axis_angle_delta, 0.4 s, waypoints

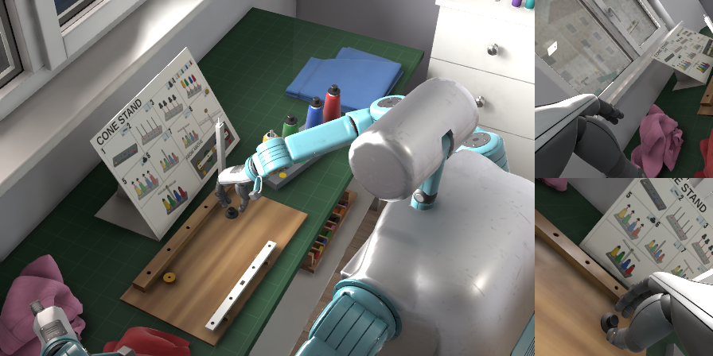R 616 -137 778, 0 0 -100, 100 9 0, 26, tips 15 26 124, 24 67 125, 7 67 125. L 515 459 996, 34 -14 -93, -88 31 -36, 96, tips 15 12 123, 21 -106 124, 4 -106 125. Base. Camera -173 812 2034, 43 -59 -69, -81 -59 0

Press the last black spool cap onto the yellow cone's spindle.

right position: -2.1 -0.2 -0.9; gripper: 2.7; thumb: 0.0 -0.1 0.0; index: 0.0 0.0 0.0; middle: 0.0 0.0 0.0
left position: 0.0 0.0 0.0
